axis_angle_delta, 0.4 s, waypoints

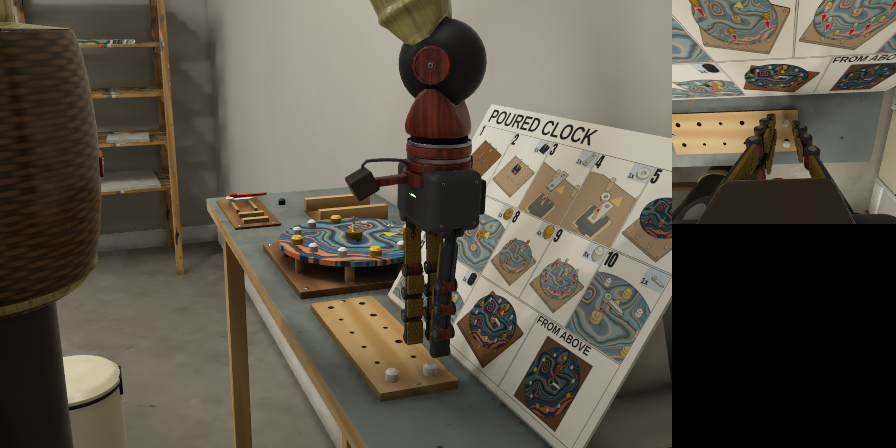R 518 -412 58, 0 1 -100, -1 -100 -1, 25. Base. Camera 200 -1029 369, 31 91 -27, 95 -32 -1

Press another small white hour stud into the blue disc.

position: 0.1 -0.3 -0.3; rotation: -0.90 0.41 -0.15 0.8
base: 0.0 0.0 0.1
